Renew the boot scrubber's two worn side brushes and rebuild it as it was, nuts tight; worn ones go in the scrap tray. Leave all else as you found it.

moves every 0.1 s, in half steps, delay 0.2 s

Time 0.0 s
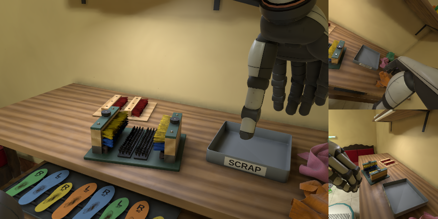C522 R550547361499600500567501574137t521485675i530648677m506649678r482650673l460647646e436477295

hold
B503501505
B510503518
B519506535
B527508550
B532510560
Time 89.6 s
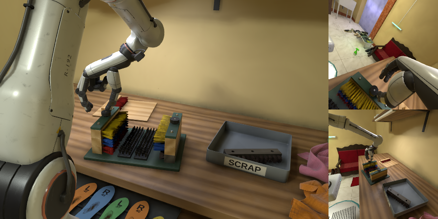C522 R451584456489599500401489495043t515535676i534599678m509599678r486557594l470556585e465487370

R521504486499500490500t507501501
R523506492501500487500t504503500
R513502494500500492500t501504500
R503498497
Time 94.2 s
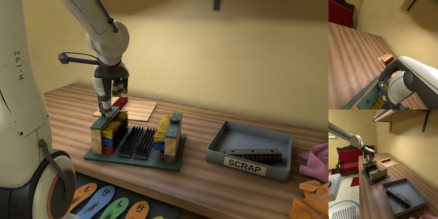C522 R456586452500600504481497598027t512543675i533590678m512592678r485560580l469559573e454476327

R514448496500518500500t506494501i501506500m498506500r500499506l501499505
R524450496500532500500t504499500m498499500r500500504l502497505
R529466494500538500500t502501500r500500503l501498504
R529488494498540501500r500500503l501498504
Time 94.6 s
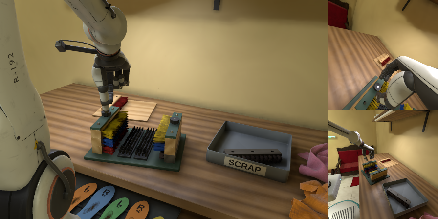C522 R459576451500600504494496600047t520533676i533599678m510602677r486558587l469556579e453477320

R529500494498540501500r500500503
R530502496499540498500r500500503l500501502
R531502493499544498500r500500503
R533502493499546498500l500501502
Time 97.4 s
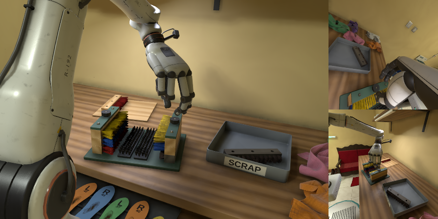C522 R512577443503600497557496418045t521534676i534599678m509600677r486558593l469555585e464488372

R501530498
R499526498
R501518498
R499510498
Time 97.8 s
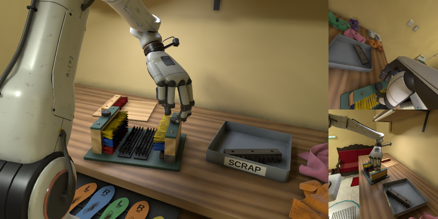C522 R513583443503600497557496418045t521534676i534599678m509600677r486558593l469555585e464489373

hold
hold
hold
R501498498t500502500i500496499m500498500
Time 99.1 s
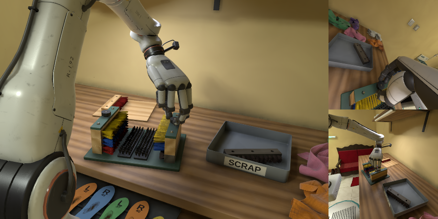C522 R513585443503600497557496418027t521542676i534589678m509590677r486558593l469555585e464489374

Rt500499500m500496500
Rt500505499i499496499m500497499l501500499
Rt501516495i499491498m500493497r500500497l501501497
Rt503528491i498486496m499488494r500500496l501501496
R499498498502496499500t503530489i498485495m499486493r500500496
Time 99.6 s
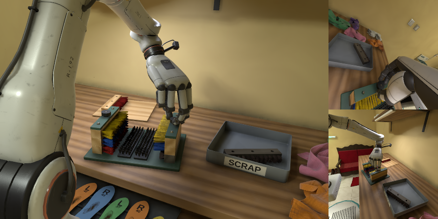C522 R513585443503600497558496418024t521544677i534589678m509588678r486558593l470556584e464489374

R501498498502482499500t504530489i498485495m499485493r500500496l501501496
R501498498501464502500m500486494r500500496
R501498498500446500500t503529490r500501496l501501497
R501498498500434500500i497484495r500501496l500501497
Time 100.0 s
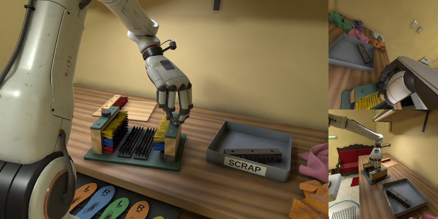C522 R512585443502600498568497427021t522545676i534588678m509586677r486558587l470557579e463487370

R499498498502430499500
R499498498502430499500r500501496l500501497
R499498498502430499500
R500498500502432499500r499501497l500501497
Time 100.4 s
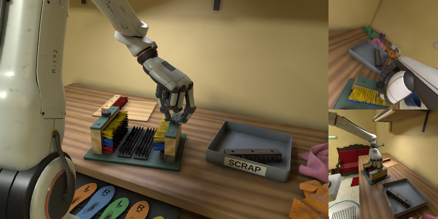C522 R513585443503600499593497464021t521545676i534588678m509586677r486558584l470558576e460482359

R500498500502444499500
R498498501502456499500r499502498
R498500501502476499500
R498500501502492499500
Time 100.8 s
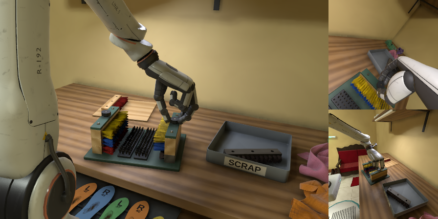C522 R513585442503600500599497514021t521546676i534588678m509587677r486560580l469559573e457477342

hold
hold
R500500500500500500500
hold
hold
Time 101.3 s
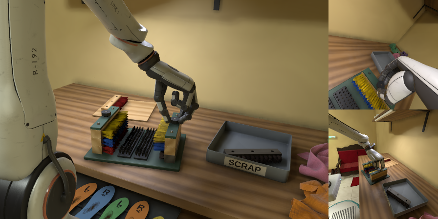C522 R513586442504600501598496518021t521545676i534588678m509586677r485561580l469559572e457477340

hold
R499498498500500500500
hold
R500500500
hold
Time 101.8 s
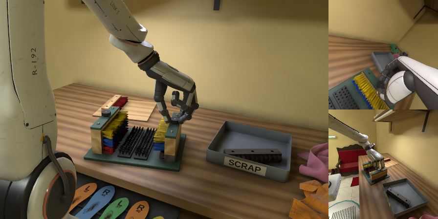C522 R513585442504600501598496519021t521546676i534589678m509586677r485561580l469559572e457477340

R499498498500500500500
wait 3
Rt502523493i498487496m499489496r501501499l499500500
Rt501509498i499495499m500496499r501500500
Rt500499500i500501500m500501500
Rt500499500i500501500
Rt500499500i500502500m500502500
Rt500498500i500502500m500502500
Rt500495500i500505500m500506500r499499501l501499501
Rt500490500i500508500m500511500r499500505l501500502
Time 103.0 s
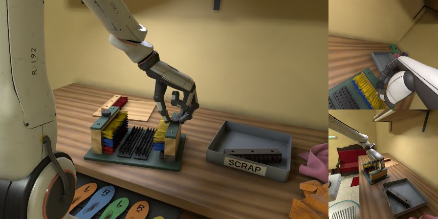C522 R513585442504600501598496519027t522543676i534592678m509589678r487560580l468559572e457477340

Rt500492500m500509500r499498505l501498504
Rm500505500r500498510l502497508
Rt500499500l501498505
Rr500499507
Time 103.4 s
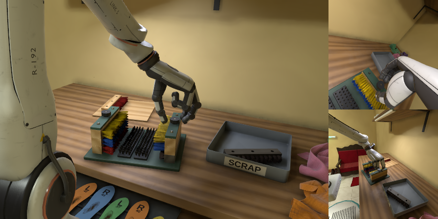C522 R513585442504600501598496519044t521534676i534599678m509599678r486559584l469558576e457477340

R501498498l500500502
R510496491502502493500r500500502
R522494483503504487500r500500501l501500502
R535494478502502491500l501500503
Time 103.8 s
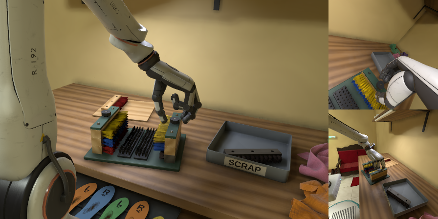C522 R514585442506600502598494519045t521534676i534600678m509599678r486557593l469556581e456477339

R548496479
R552498500
R545500527
R521498548t502502500
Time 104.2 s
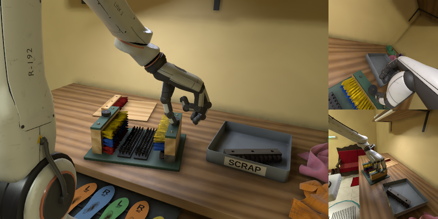C522 R523585439509600502598491518046t520532677i534600678m509599678r486557593l470556584e457477339

R498498552
R470498548t507499501
R451500532t506495502
R452502499t504492502
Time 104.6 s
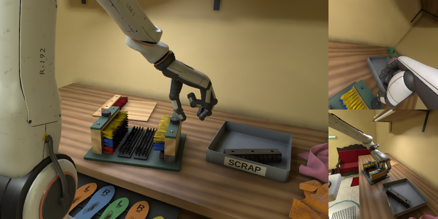C522 R526584448509600502598491518039t519539675i534600678m509600678r486557593l470556584e459478346

R462500467t501493501
R483498453t498498500
R501498452
R523498456t492501499
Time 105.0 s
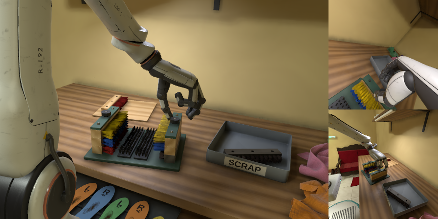C522 R516584445510599503598489518047t528532677i534600678m509600678r486557593l470556584e457477343

R540498464t493505499
R548500493t495508498
R542498526t499508499
R520498544t501503500
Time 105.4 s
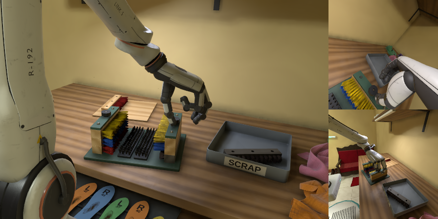C522 R523584439509600503598490518046t519532677i534600678m509600678r486557593l470556584e457477339

R497498551t505501500
R471500545t506498501
R453500532t506494501
R452500499t504491502
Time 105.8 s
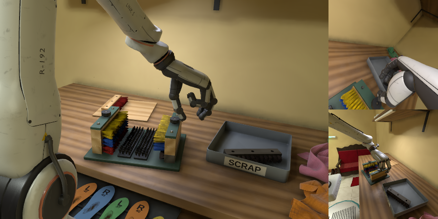C522 R524584449509600502598490518038t520541675i534600678m509600678r486557593l470556584e459478347

R462500467t501491501
R483498453t499497501
R501500452t495497500
R523500454t494501500
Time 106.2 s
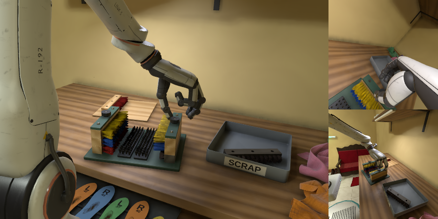C522 R516584445510599503598489518047t527531677i534600678m509600678r486557593l470556584e457477343

R539500462t494504499
R547498491t496507499
R542498526t498508499
R521498546t500504500
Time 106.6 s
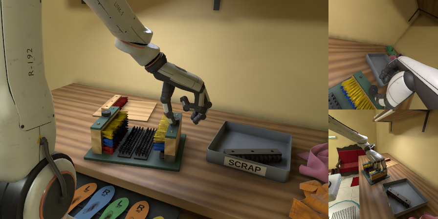C522 R523584439509600503598490518048t519531677i534600678m509600678r486557593l470556584e457477339

R498498552t504504500
R471498547t507500500
R453500532t508495501
R450502499t506492501
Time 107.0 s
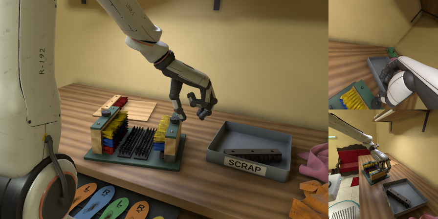C522 R524584449509600502598491518037t518541675i534600678m509600678r486557593l470556584e459478347

R462500467t502491502
R483498453t499496501
R501498452
R525500454t493500500
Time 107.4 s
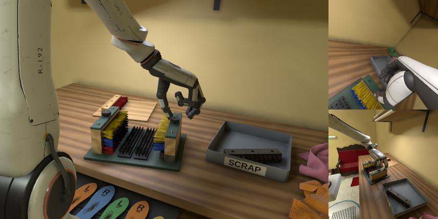C522 R517584447510599502598489518045t527534677i534600678m509600678r486557593l470556584e458478345

R541500462t493504499
R547500491t495507499
R542498526t498508499
R521498546t501504500
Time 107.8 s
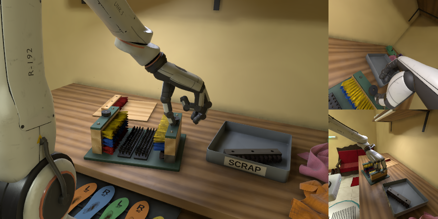C522 R523584439509600503598490518047t519531677i534600678m509600678r486557593l470556584e457477339

R498498552t504504500
R471498545t507500500
R453500532t507495501
R452502499t505491501
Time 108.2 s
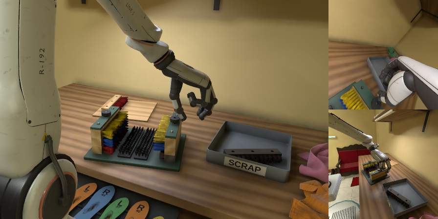C522 R524584449509600502598491518037t519542675i534600678m509600678r486557593l470556584e459478347

R460500467t502490502
R483498453t500494501
R503498451t496495501
R525500456t494499500
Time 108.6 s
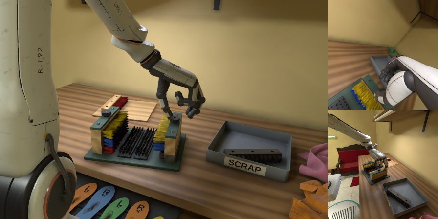C522 R516584445510599503598489518047t528532677i534600678m509600678r486557593l470556584e457477342

R537500461t493503499
R530500475t495507499
Rt498507499
Rt500504500
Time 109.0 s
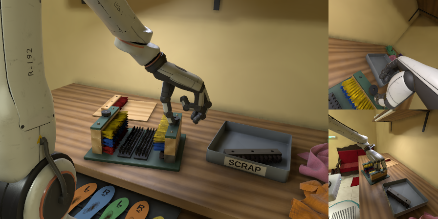C522 R522584438509600503598490518048t520530677i534600678m509600678r486557593l470556584e456476337

R499498498t501502500
R502498499
R516498514t501500500
R530498533499500498500
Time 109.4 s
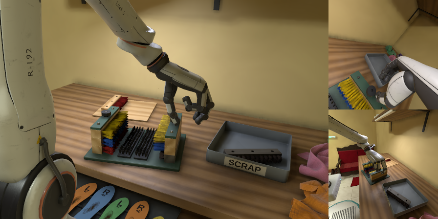C522 R522584438510600502598490518045t520534677i534600678m509600678r486557593l470556584e456476337

R521498546
R498498552t505500500
R471498547t507498501
R453500532t507494501
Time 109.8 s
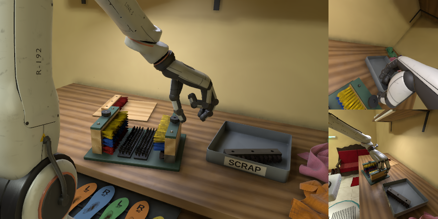C522 R526583446510599502598490518040t517539676i534600678m509600678r486557593l470556584e459478345

R451502497t504491502
R462500467t501492501
R483498453t498498500
R503498451t496500500
